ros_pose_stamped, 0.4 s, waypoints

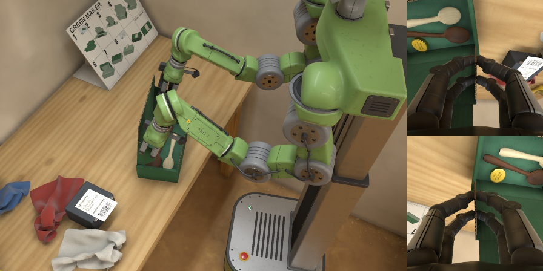R 545 -130 996, 32 5 -95, -23 97 -2, 0, tips 19 -6 146, 18 7 146, -18 6 146, -18 -6 146. L 530 137 997, 32 -1 -95, 12 99 3, 0, tips 18 6 146, 18 -6 145, -18 -5 145, -18 8 143. Base. Camera 232 900 2113, 10 -61 -79, -98 -19 2
right_pose: {position: {x: 0.5449, y: -0.1297, z: 0.9962}, orientation: {x: -0.114, y: 0.980, z: 0.008, w: 0.164}}
right_gripper: {position: 0.0000}
right_thumb: {thumb_x: 0.0185, thumb_y: -0.0055, thumb_z: 0.1456}
right_index: {index_x: 0.0184, index_y: 0.0065, index_z: 0.1455}
right_middle: {middle_x: -0.0184, middle_y: 0.0064, middle_z: 0.1463}
right_ring: {ring_x: -0.0184, ring_y: -0.0056, ring_z: 0.1456}
left_pose: {position: {x: 0.5303, y: 0.1365, z: 0.9967}, orientation: {x: 0.062, y: 0.985, z: 0.003, w: 0.164}}
left_gripper: {position: 0.0000}
left_thumb: {thumb_x: 0.0183, thumb_y: 0.0064, thumb_z: 0.1458}
left_index: {index_x: 0.0184, index_y: -0.0055, index_z: 0.1451}
left_middle: {middle_x: -0.0184, middle_y: -0.0045, middle_z: 0.1450}
left_ring: {ring_x: -0.0184, ring_y: 0.0078, ring_z: 0.1434}
base: {forward: 0.0000, left: 0.0000, turn_left: 0.000}

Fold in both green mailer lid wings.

right_pose: {position: {x: 0.5210, y: -0.1172, z: 0.9788}, orientation: {x: 0.077, y: 0.953, z: 0.015, w: 0.294}}
right_thumb: {thumb_x: 0.0185, thumb_y: 0.0221, thumb_z: 0.1268}
right_index: {index_x: 0.0184, index_y: -0.0322, index_z: 0.1162}
right_middle: {middle_x: -0.0184, middle_y: -0.0343, middle_z: 0.1148}
right_ring: {ring_x: -0.0184, ring_y: 0.0330, ring_z: 0.1156}
left_pose: {position: {x: 0.5083, y: 0.1200, z: 0.9795}, orientation: {x: -0.127, y: 0.946, z: 0.004, w: 0.299}}
left_thumb: {thumb_x: 0.0184, thumb_y: -0.0218, thumb_z: 0.1275}
left_index: {index_x: 0.0184, index_y: 0.0320, index_z: 0.1169}
left_middle: {middle_x: -0.0184, middle_y: 0.0310, middle_z: 0.1186}
left_ring: {ring_x: -0.0184, ring_y: -0.0230, ring_z: 0.1227}
base: {forward: -0.0001, left: 0.0000, turn_left: 0.000}
